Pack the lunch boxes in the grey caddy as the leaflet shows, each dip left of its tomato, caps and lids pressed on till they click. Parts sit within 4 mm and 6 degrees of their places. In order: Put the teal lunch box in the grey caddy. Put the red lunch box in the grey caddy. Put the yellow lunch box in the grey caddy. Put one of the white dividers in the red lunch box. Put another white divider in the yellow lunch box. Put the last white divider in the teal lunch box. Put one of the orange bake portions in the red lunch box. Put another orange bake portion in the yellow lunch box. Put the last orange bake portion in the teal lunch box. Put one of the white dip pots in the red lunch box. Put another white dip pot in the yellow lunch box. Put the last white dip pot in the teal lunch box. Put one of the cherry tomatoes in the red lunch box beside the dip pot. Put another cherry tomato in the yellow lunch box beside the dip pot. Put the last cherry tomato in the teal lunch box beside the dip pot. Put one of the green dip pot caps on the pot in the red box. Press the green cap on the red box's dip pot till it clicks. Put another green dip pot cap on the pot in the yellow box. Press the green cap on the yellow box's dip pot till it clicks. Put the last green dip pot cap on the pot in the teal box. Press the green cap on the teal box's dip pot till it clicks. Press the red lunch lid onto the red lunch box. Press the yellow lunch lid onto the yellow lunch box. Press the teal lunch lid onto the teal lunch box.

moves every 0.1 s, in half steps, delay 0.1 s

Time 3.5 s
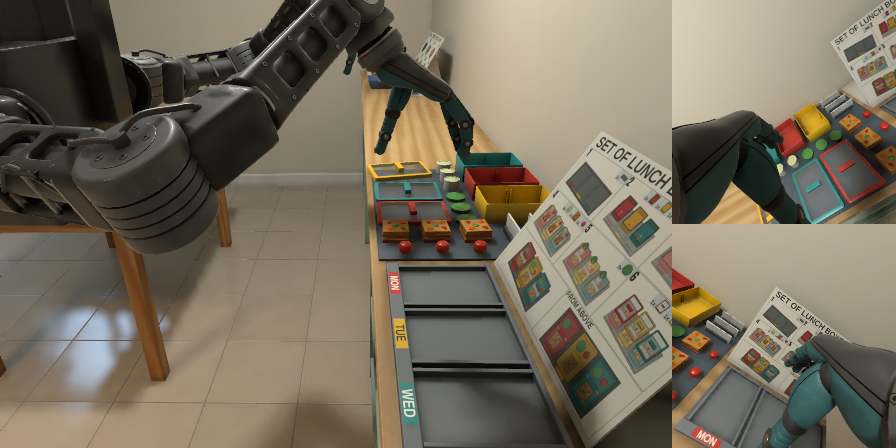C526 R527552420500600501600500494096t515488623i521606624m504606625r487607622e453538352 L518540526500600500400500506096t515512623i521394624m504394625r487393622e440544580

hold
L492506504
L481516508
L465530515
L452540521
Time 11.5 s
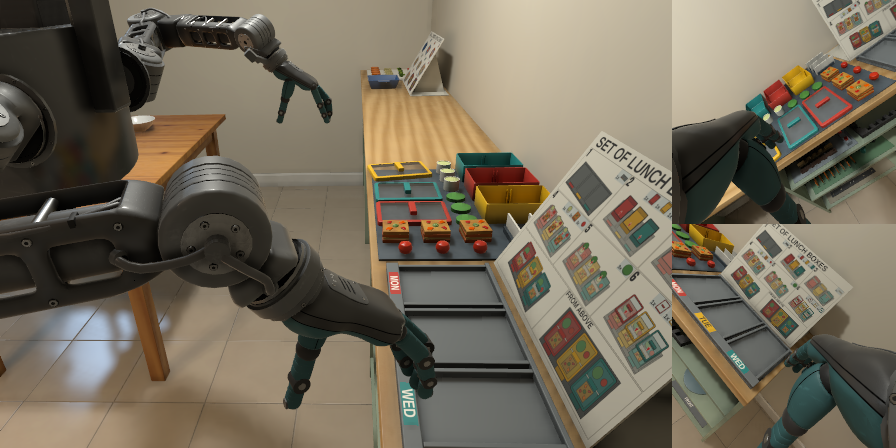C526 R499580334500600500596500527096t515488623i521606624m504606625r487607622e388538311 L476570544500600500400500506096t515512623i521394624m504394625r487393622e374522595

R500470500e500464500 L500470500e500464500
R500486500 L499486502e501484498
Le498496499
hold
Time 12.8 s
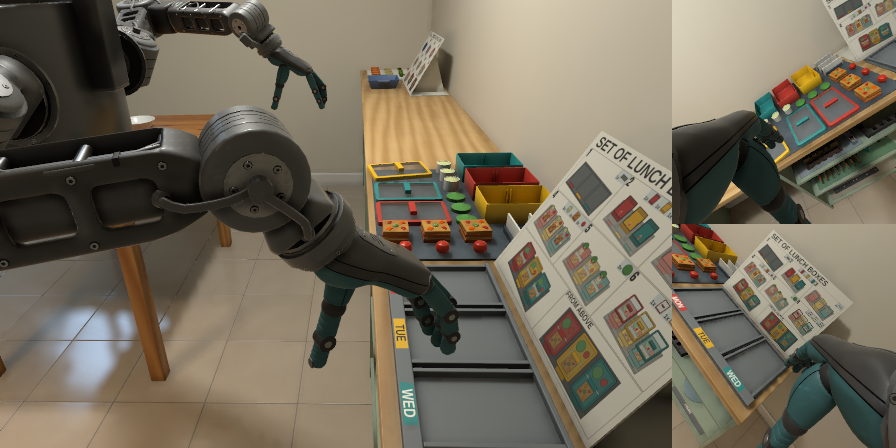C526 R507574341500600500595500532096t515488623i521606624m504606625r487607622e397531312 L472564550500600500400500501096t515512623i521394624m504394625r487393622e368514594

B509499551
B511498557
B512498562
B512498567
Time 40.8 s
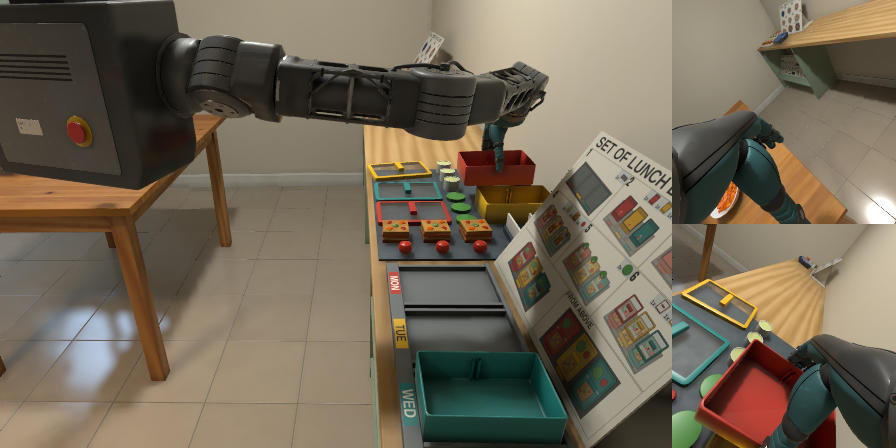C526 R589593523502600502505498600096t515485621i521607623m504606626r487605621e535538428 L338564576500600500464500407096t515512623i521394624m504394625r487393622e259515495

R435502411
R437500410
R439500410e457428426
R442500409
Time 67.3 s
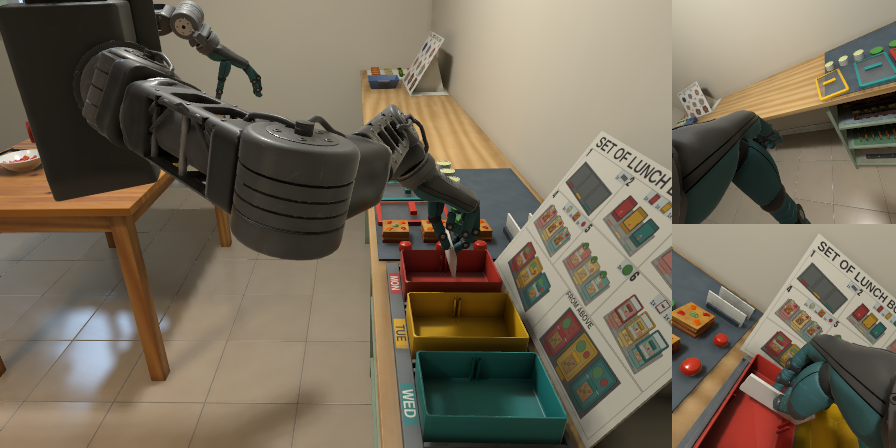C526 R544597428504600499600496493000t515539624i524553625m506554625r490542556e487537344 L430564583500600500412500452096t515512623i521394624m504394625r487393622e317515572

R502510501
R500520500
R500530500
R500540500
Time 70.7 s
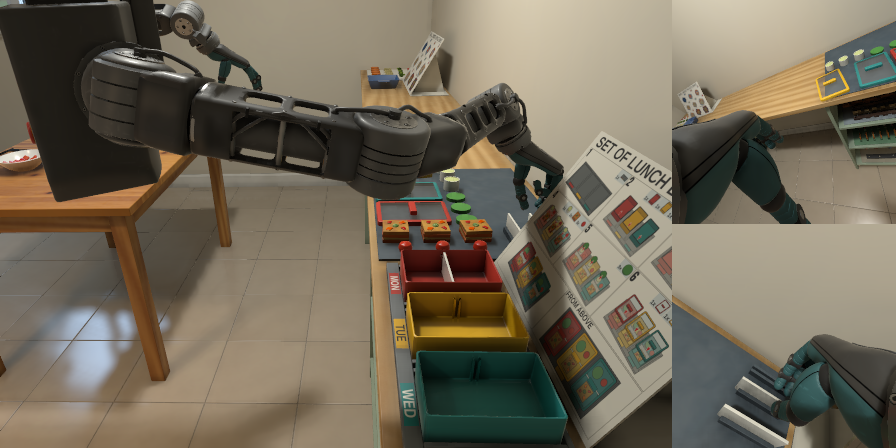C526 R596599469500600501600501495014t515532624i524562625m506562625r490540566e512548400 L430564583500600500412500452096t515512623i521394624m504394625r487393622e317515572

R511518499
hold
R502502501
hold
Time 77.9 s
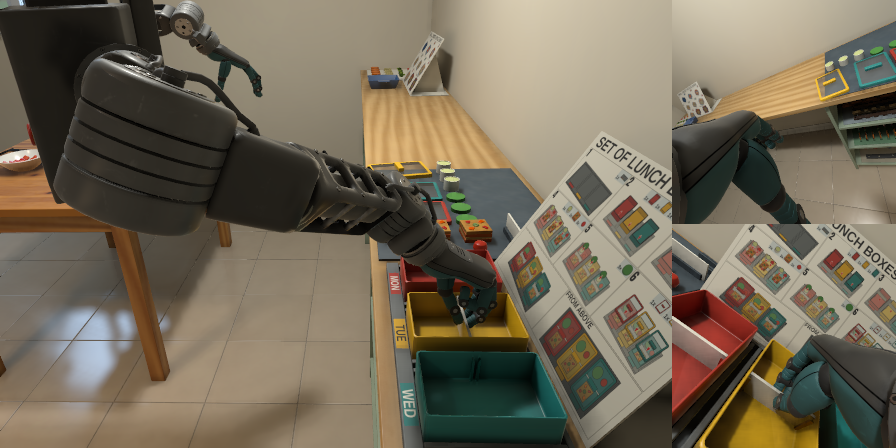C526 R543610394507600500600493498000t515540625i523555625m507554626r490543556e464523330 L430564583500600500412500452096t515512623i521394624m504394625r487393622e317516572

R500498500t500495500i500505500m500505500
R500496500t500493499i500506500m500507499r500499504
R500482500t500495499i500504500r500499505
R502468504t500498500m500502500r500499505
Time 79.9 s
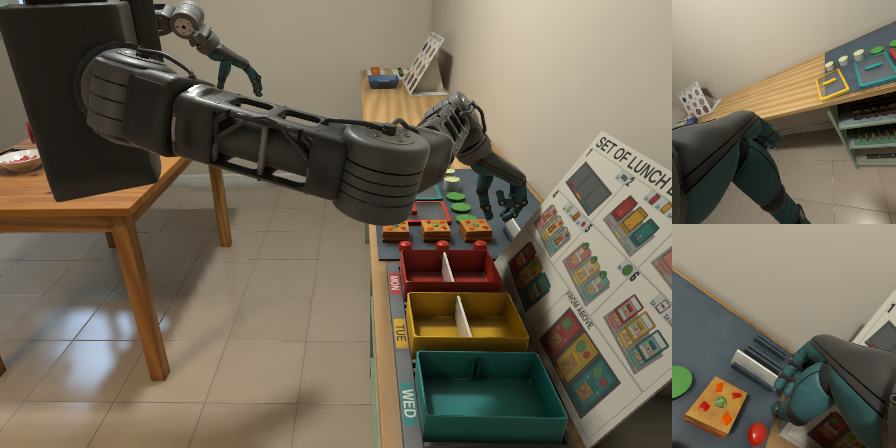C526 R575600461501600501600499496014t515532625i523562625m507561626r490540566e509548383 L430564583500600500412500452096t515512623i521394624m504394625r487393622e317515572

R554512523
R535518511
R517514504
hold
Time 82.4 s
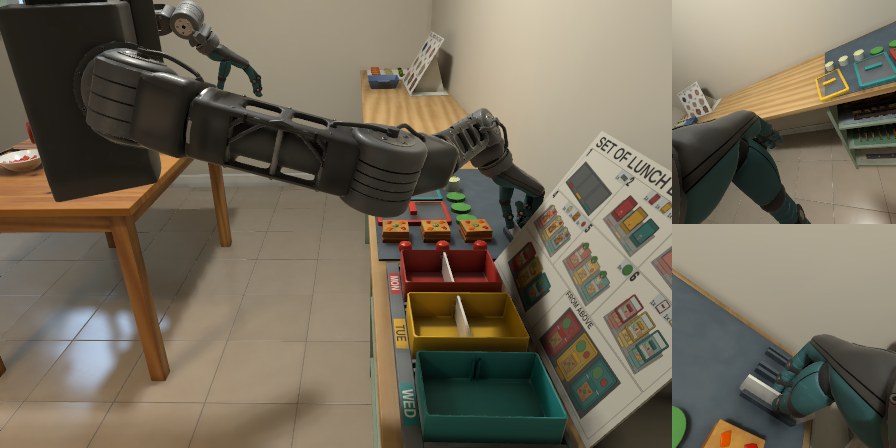C526 R588608470500600502600500495002t515537625i524554626m507554626r490540566e510552396 L430564583500600500412500452096t515512623i521394624m504394625r487393622e317515572

R488434493t501516495i499496498m499493497r500500497
R462440477t501514495i499495498r500500497
R439454461t501513496i499494498r500500497
R430478438r500500497
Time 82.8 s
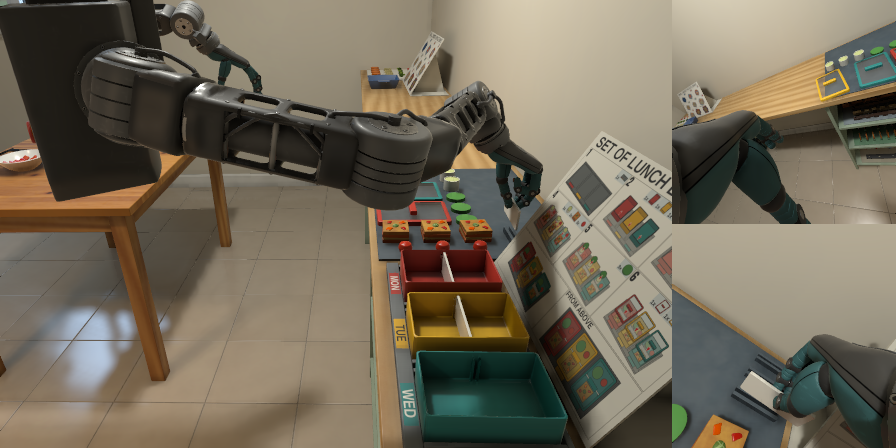C526 R584597468501600502600499495000t515540625i524555626m506554626r490540563e511547390 L430564583500600500412500452096t515512623i521394624m504394625r487393622e317515572

R434494423498502499500r500500497e473486406
R444500411
R452500404r500501497
R459502402
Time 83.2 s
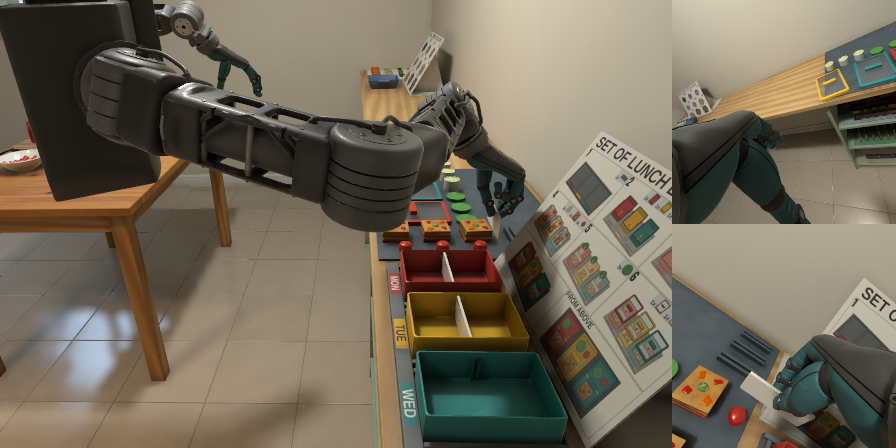C526 R569594450502600501600498494000t515540625i524555626m506554626r490540560e505544371 L430564583500600500412500452096t515512623i521394624m504394625r487393622e317515572

R463502400
R465502400r500501498
R468500400500502500500
R471500399
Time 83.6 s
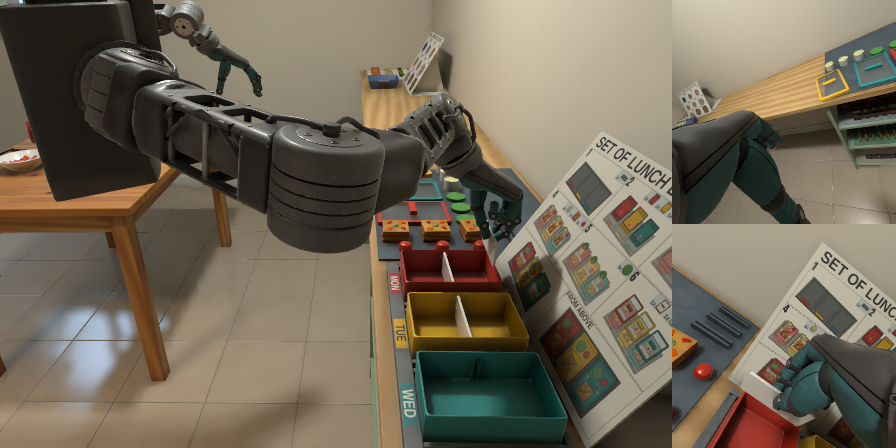C526 R561594428502600501600498494000t515540625i524555626m506554626r490542557e493539351 L430564583500600500412500452096t515512623i521394624m504394625r487393622e317515572

R471500399
R472500398
R472500398
R473500400500502500500
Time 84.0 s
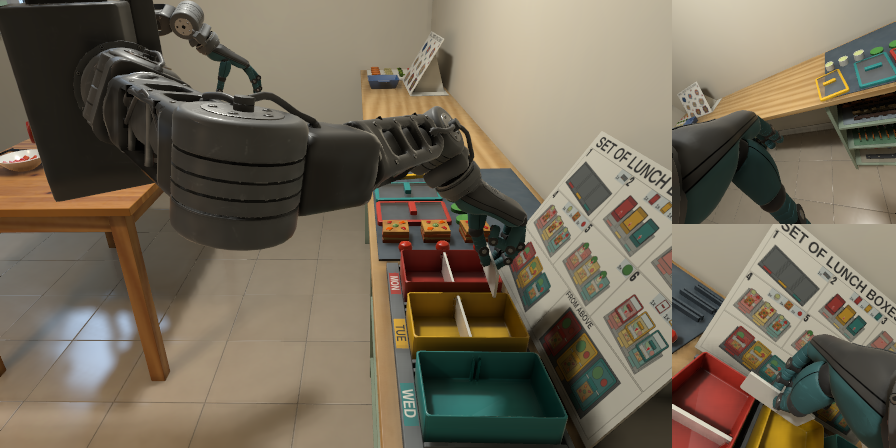C526 R555594406503600501600497494000t515540625i524555626m506554626r490542556e477530337 L430564583500600500412500452096t515512623i521394624m504394625r487393622e317515572

R473502400e418460462
R472500398e416464468
R472500398
R473502400
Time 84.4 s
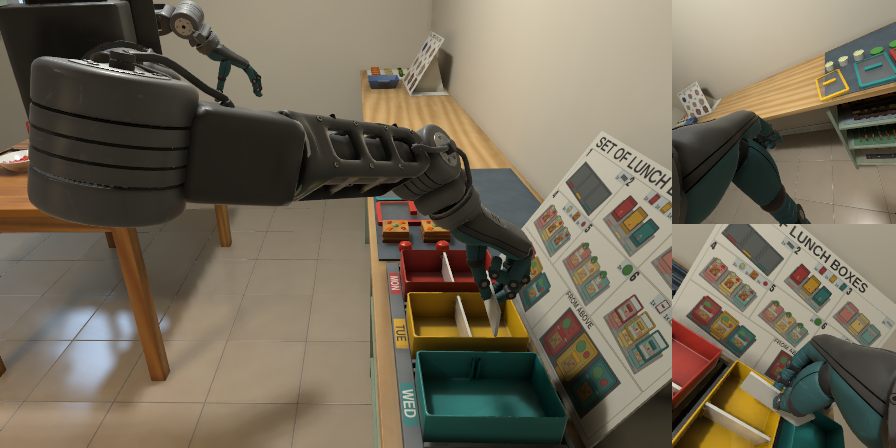C526 R548594384503600501600497493000t515540625i524555626m506554626r490542556e459521328 L430563583500600500412500452096t515512623i521394624m504394625r487393622e317515572

R472504405498502499500i498493497r500501500
R476504416
R481510431
R488512449
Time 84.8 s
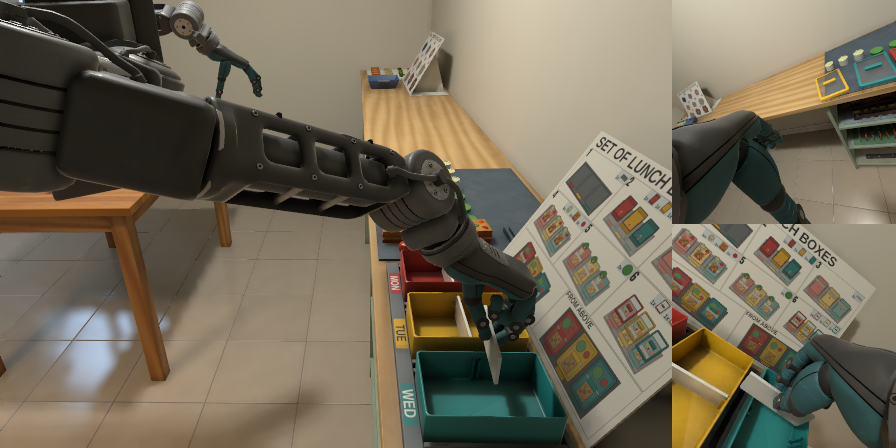C526 R543595365504600500600496492000t515540625i524554625m506554626r490543556e444513326 L430564583500600500412500452096t515512623i521394624m504394625r487393622e317514572

R491514467
R495510483
hold
hold
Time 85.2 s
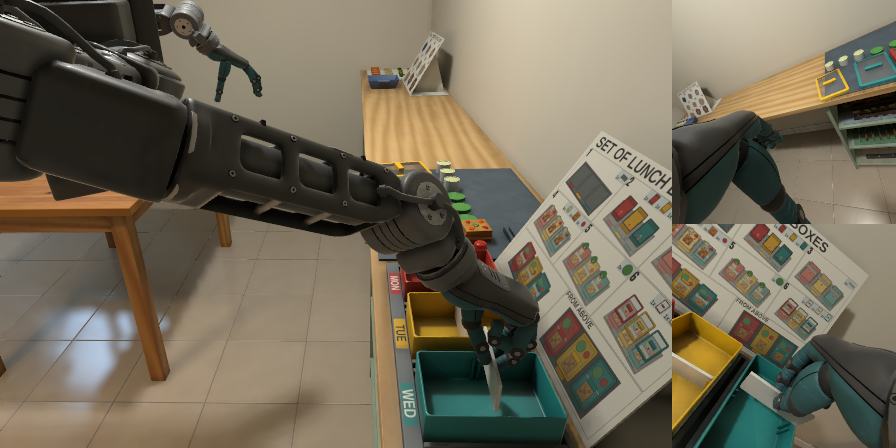C526 R541597359504600500600496492000t515540625i524554625m506554626r490543556e440511326 L430564583500600500412500452096t515512623i521394624m504394625r487393622e317514572

hold
R497502503500492500500
R496504505502486501500
R499504502
R500508500
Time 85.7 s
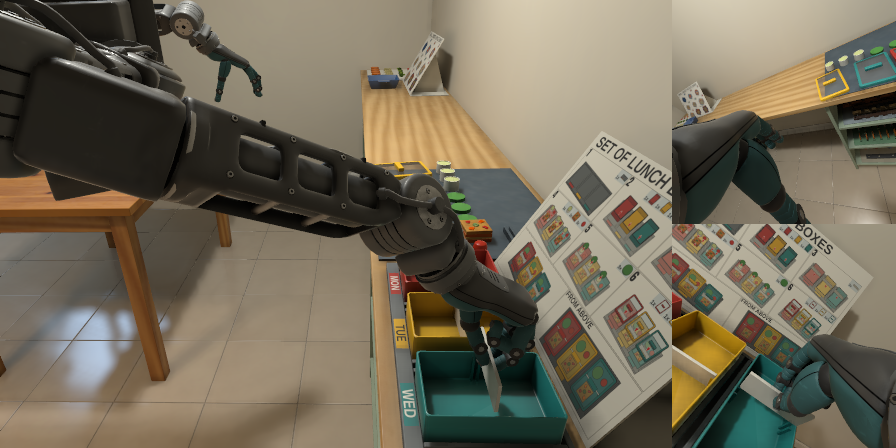C526 R541598359504600501600496497000t515540625i524554625m506554626r490543556e440510326 L430564583500600500412500452096t515512623i521394624m504394625r487393622e317514572

R499520502
R499532502
R500542500
R500546500
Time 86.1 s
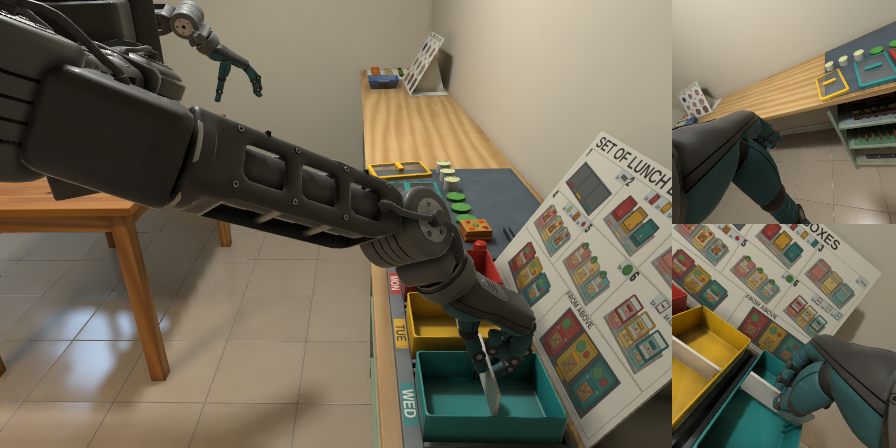C526 R541602360504600501600496498000t515540625i524554625m506554626r490543556e442512326 L430564583500600500412500452096t515512623i521394624m504394625r487393622e317514572

R502540501
R500528500
R500514500
hold
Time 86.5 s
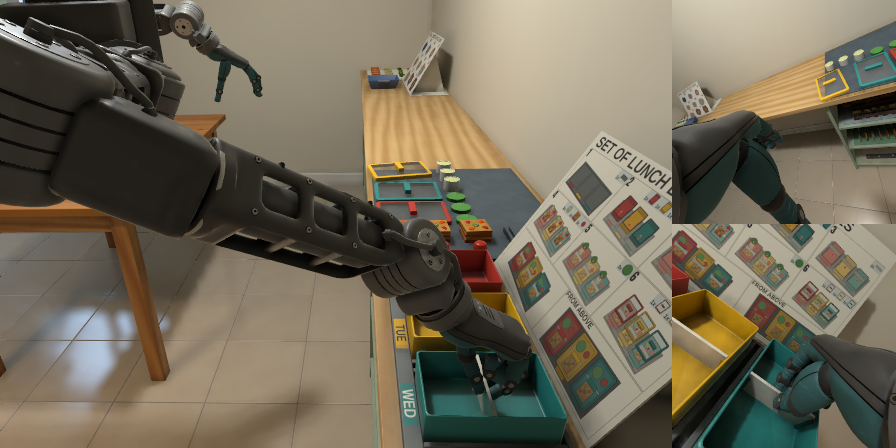C526 R541610360504600501600496498000t515540625i524554625m506554626r490543556e445515325 L430564583500600500412500452096t515512623i521394624m504394625r487393622e317514572

R497506500500498500500t500513495i499494498m500494497
hold
R497504500500500500500
hold
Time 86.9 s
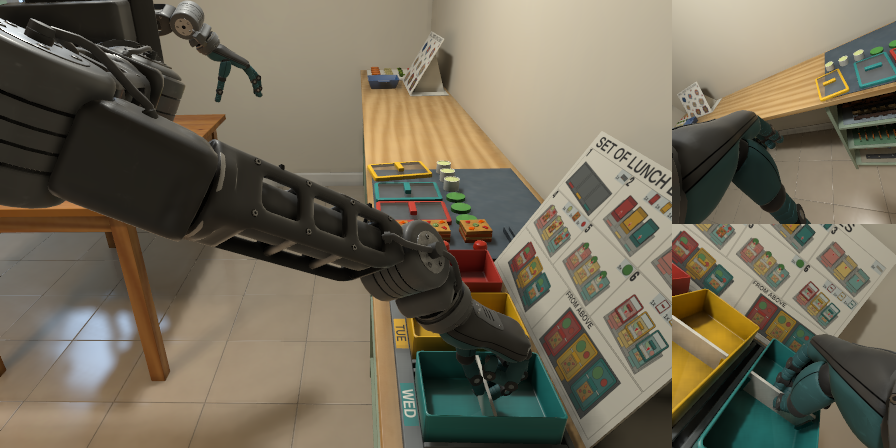C526 R541610360504600501600496499000t515540625i524554625m507553626r490543556e445515325 L430564583500600500412500452096t515512623i521394624m504394625r487393622e317514572

hold
R500502500t500510496i499496498m499496498
R502500501t500503499i500498499m500499499
R500498503t500499500i500501500m500501500
Rt500497500i500503500m500503500
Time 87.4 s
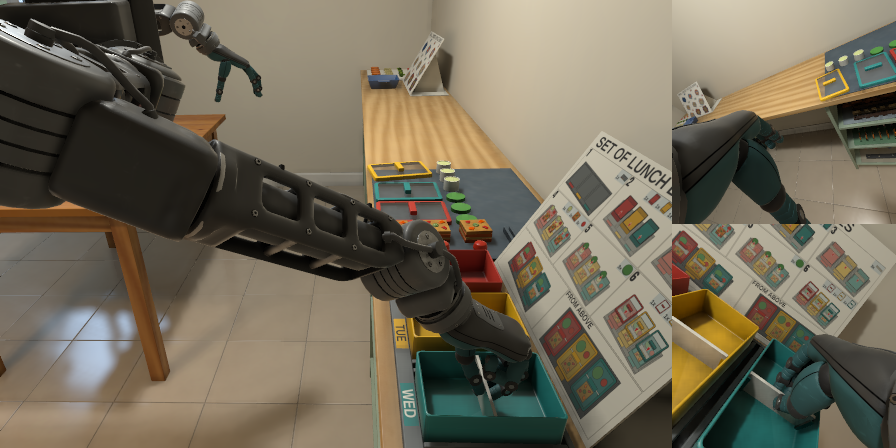C526 R541610360504600501600496498000t515539625i524554625m506554626r490543556e445515325 L430564583500600500412500452096t515512623i521394624m504394625r487393622e317514572

Rt500495500i500505500m500505500
R500498500t500493499i500507500m500507499r500498504
R500490500t500496500i500504501m500505500r500497506
R500482500i500502500r500498507
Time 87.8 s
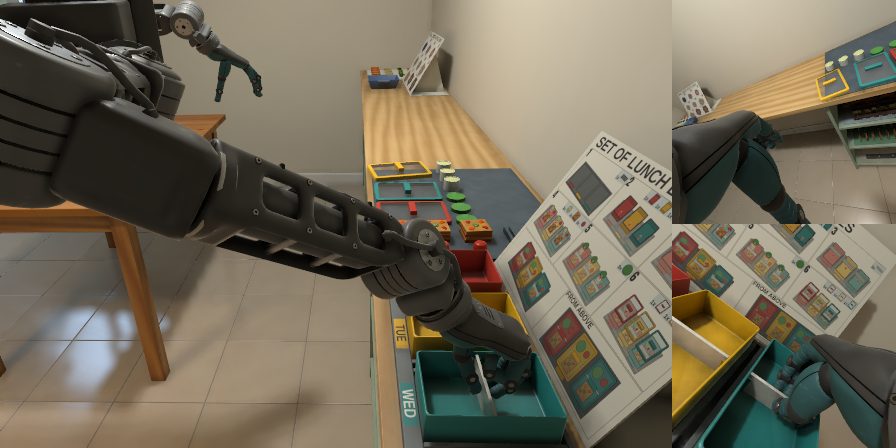C526 R541610360504600501600496498010t515534624i524560625m507559625r490542557e445515325 L430564583500600500412500452096t515512623i521394624m504394625r487393622e317514572

R498472499r500499505e483496499
R501466498r500500504e484492500
R501470498
R500478500
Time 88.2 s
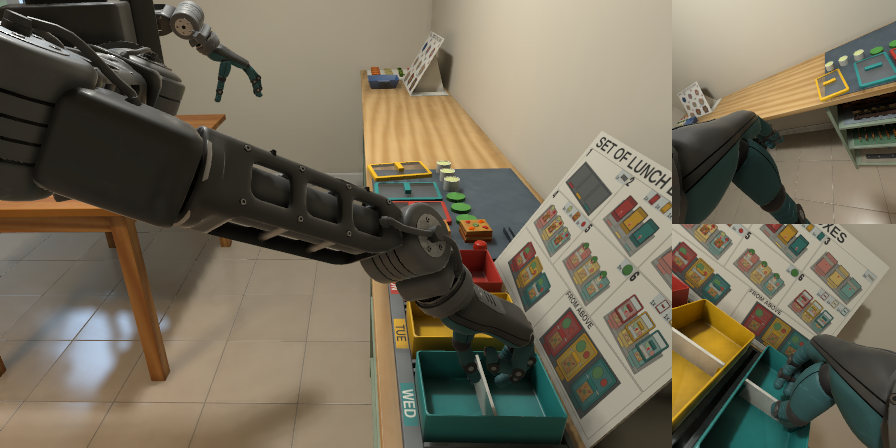C526 R541604360504600501600496498015t515532625i524562625m507562626r490540565e442514325 L430564583500600500412500452096t515512623i521394624m504394625r487393622e317515572

R499488502
hold
R500500500
hold
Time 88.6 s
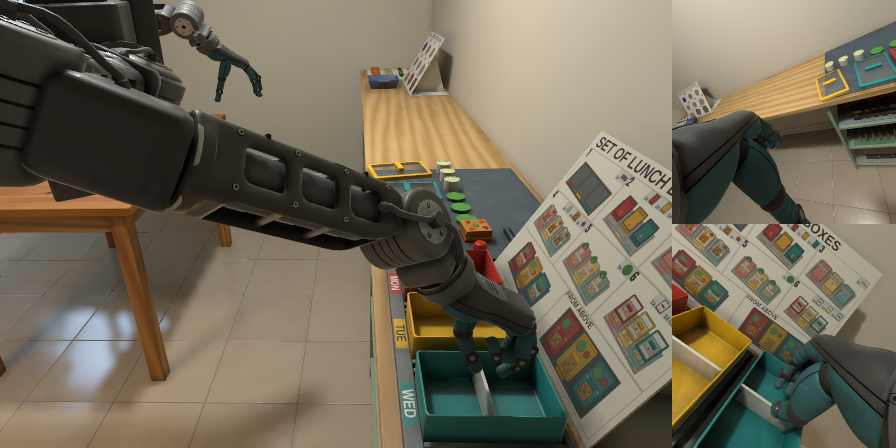C526 R541601360504600501600496498015t515532625i524562625m507562626r490540566e441512326 L430564583500600500412500452096t515512623i521394624m504394625r487393622e317515572

hold
Rt500496501i500506502m499497497
Rt500482502i498521503m498486485
Rt500467501i497534501m499482468
Rt500463498i494535497m501488460
Rt500473496i494523496m501497470
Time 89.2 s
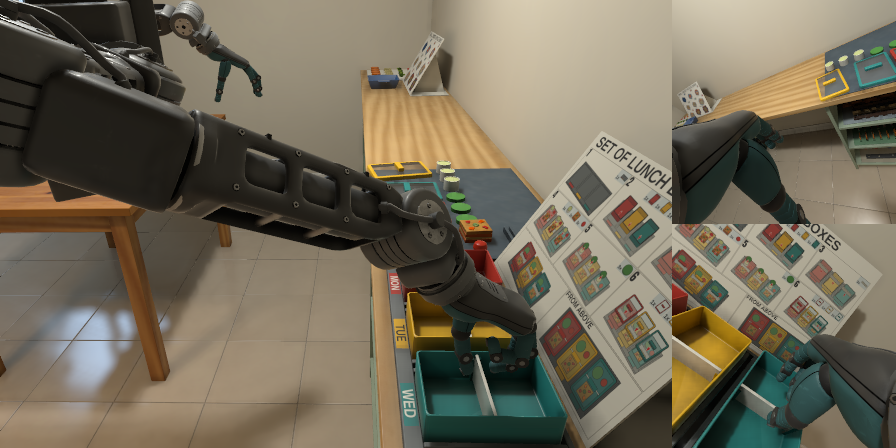C526 R541601360504600501600496498035t515515627i523583628m505547608r490540566e441512326 L430564583500600500412500452096t515512623i521394624m504394625r487393622e317515572

Ri494510497m501499485
Rm500499494
Rm500500495
R500500503t500505501i499495501
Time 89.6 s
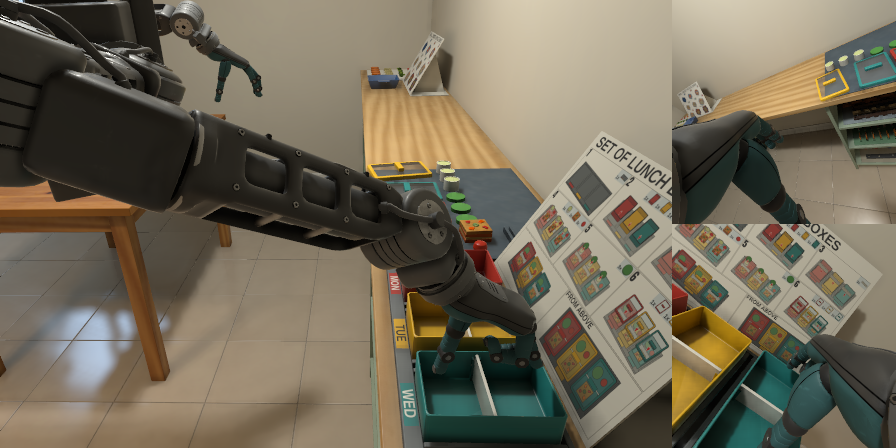C526 R541601360504600501600496498070t515488623i516605624m506543578r490540566e441512326 L430564583500600500412500452096t515512623i521394624m504394625r487393622e317515572

R505500517500494500500t500511501i500489501
R509498536500488500500t500515501i500484501
R515498558500482500500t500512500i500488500
R518500576500476500500t500503500i500496500
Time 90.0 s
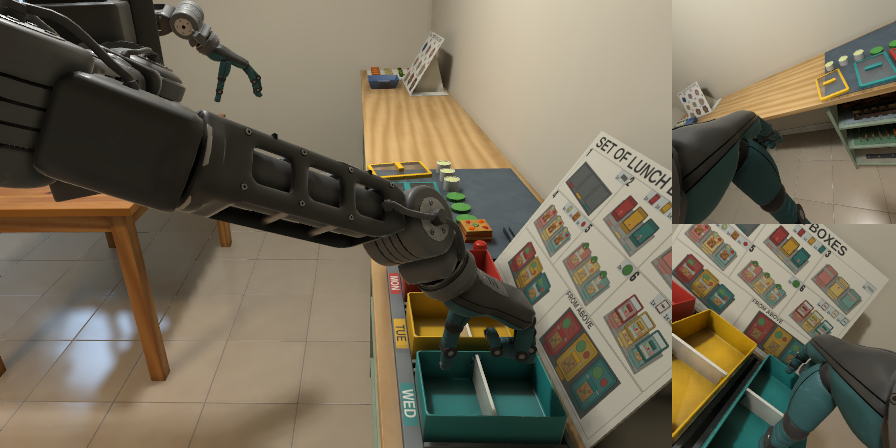C526 R542601364504600501600496503054t515499624i515593625m506544574r490540566e443512326 L430564583500600500412500452096t515512623i521394624m504394625r487393622e317515572

R521500592499468502500t500508500i500491500m500500498r500500498
R525498600499464502500t500503500i500499500m500500501r500500501
R526498601500462500500m500500501r500500501
R523500599500462500500t500499500i500503500r500500501
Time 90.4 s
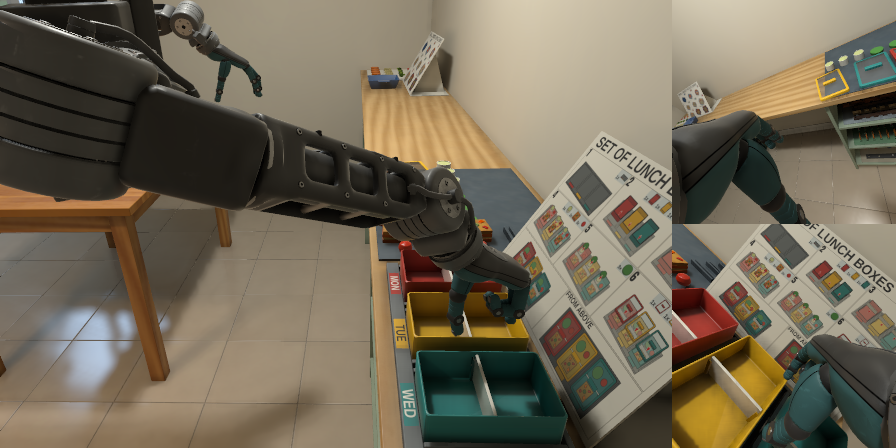C526 R546601382503600501597497525041t515508625i515584625m506544573r490540565e454516327 L430564583500600500412500452096t515512623i521394624m504394625r487393622e317515572

R523500596499462502500
R522500593497460500500
R522498590498460499500
R521498589500462500500
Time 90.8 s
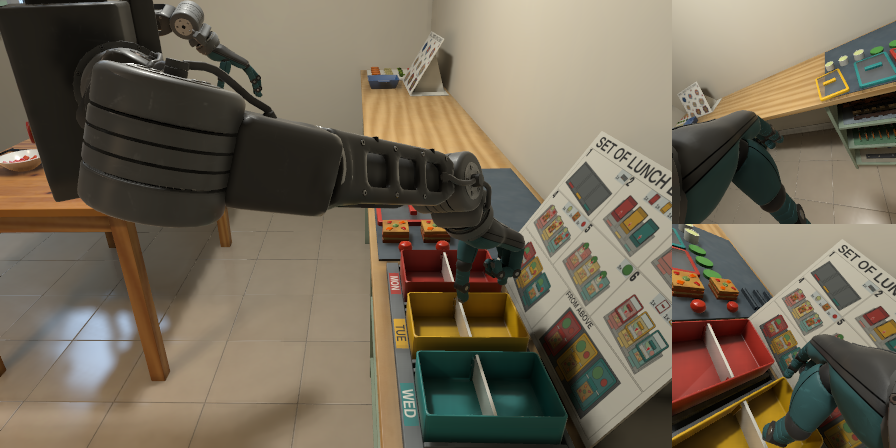C526 R552601403502600501586498552043t515507625i515587625m506544574r490540566e468524331 L430564583500600500412500452096t515512623i521394624m504394625r487393622e317515572

R522498590499462502500
R522500590499462502500
R522498590500462500500
R522500587498462499500
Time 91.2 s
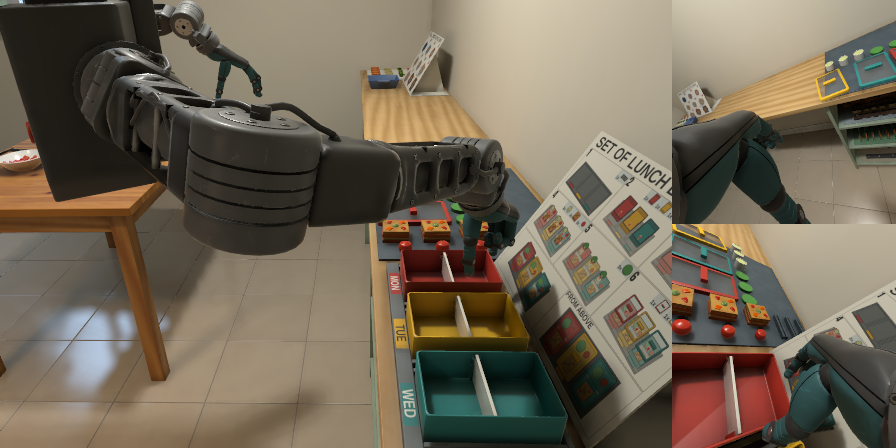C526 R557600423501600500567499574043t515507625i515587625m506544574r490540566e481534339 L430564583500600500412500452096t515512623i521394624m504394625r487393622e317515572

R522500590497460500500e559534561
R522500593499460502500e562532573
R524496594500462500500
R523500596499462502500
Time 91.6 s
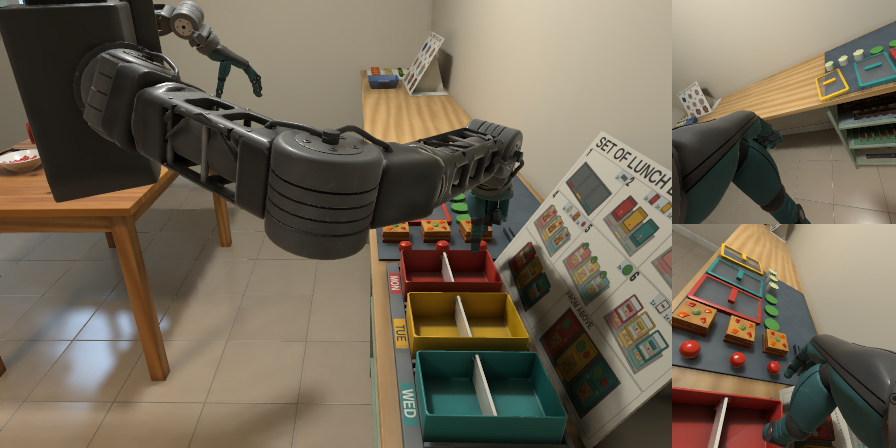C526 R562600442501600500543500590043t515507625i515587625m506544574r490540566e494542353 L430564583500600500412500452096t515512623i521394624m504394625r487393622e317515572

R522502600497462500500
R523504601498464499500
R522510590498468499500
R518516576500474500500
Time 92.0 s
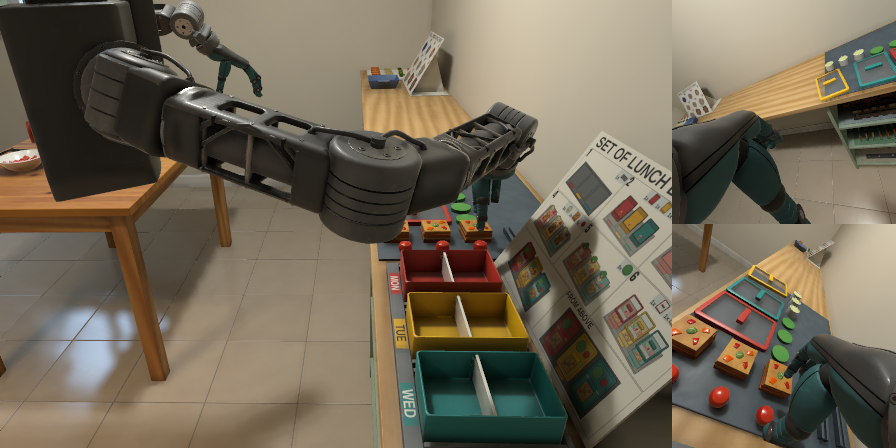C526 R567600464500600499516501599043t515507625i515587625m506544574r490540566e505548374 L430564583500600500412500452096t515512623i521394624m504394625r487393622e317515572

R513522554500480500500
R508522532500488500500
R504514514498494499500
hold
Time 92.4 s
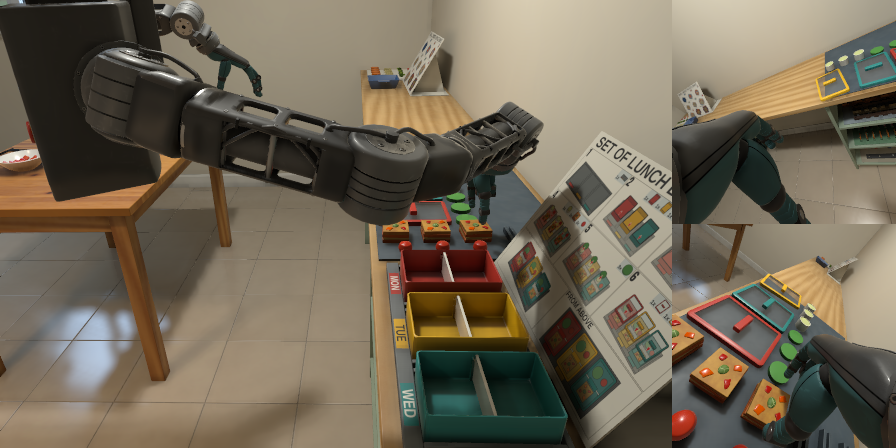C526 R570604476500600499500501600043t515507625i515587625m506544574r490540566e509552390 L430564583500600500412500452096t515512623i521394624m504394625r487393622e317515572

hold
hold
hold
R500510497500502500500
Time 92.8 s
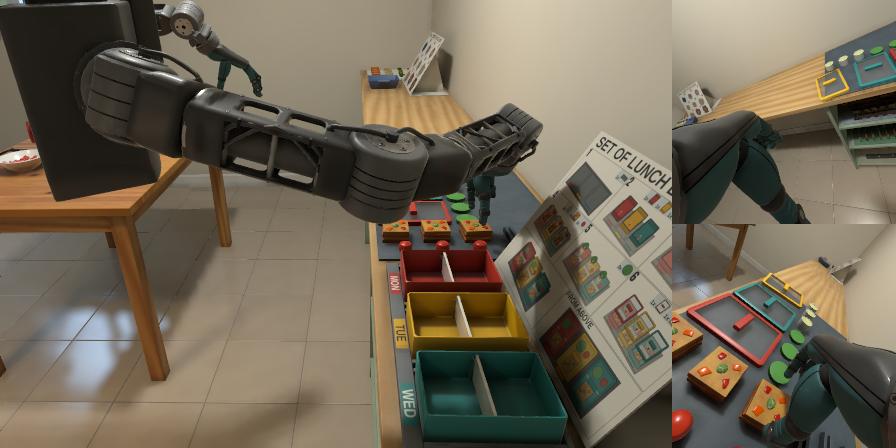C526 R570605477501600498500502600043t515507625i515587625m506544574r490540566e510552391 L430564583500600500412500452096t515512623i521394624m504394625r487393622e317515572

R500520497500502503500
R500528497
R500530500
R500528500
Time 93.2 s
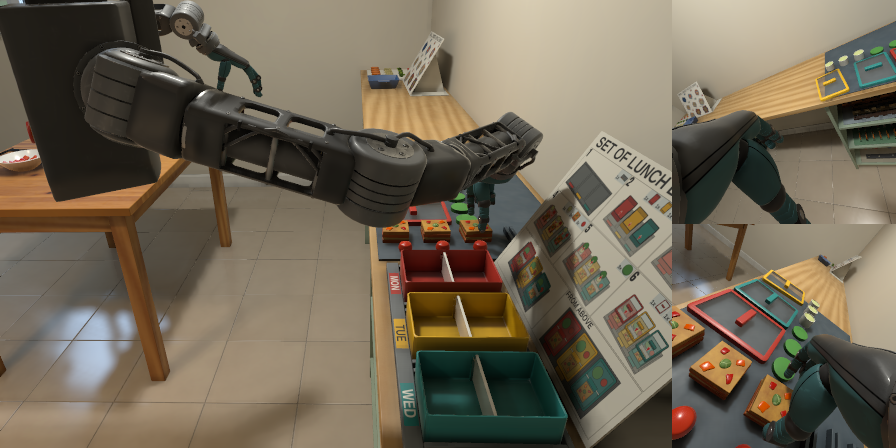C526 R570610476499600498500502600043t515507625i515587625m506544574r490540566e509553391 L430564583500600500412500452096t515512623i521394624m504394625r487393622e317515572

R499520502
R500512500
R500504500
hold
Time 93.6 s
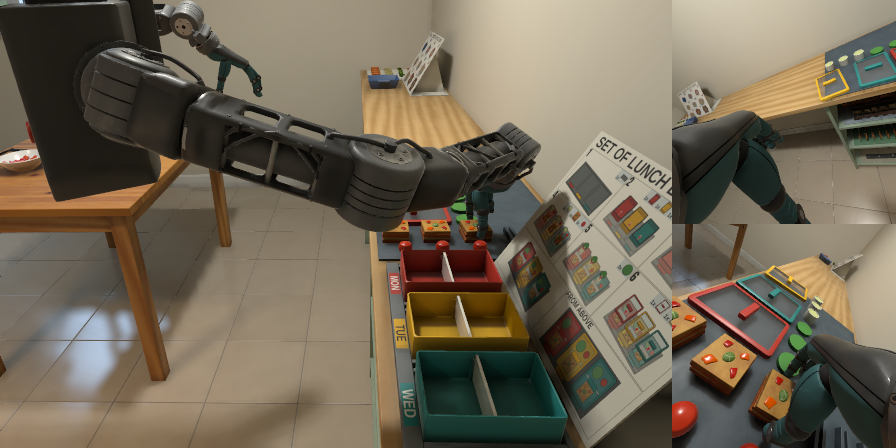C526 R570613476500600498500502600043t515507625i515587625m506544574r490540566e509555392 L430564583500600500412500452096t515512623i521394624m504394625r487393622e317515572

hold
Rt500504500i500495500
hold
Rt500504500i500495500
Rt500504500i500495500
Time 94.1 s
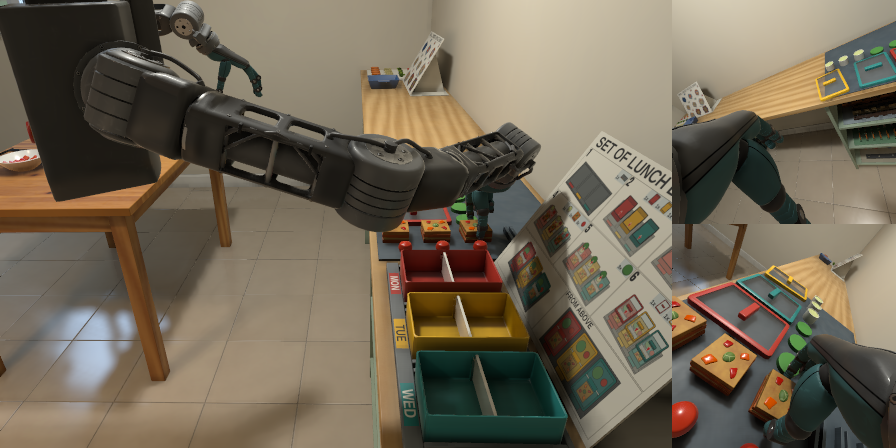C526 R570613476500600498500502600038t515510625i515582625m506544574r490540566e509555392 L430564583500600500412500452096t515512623i521394624m504394625r487393622e317515572

Ri500495500
Rt500498500i500499500
Rt500503500i500496500m500500499r500500499
Rt501505500i501495500m500500497r500500497
R500498500t501506500i501494500
R500484500t500506499m500500497r500500497e504486495
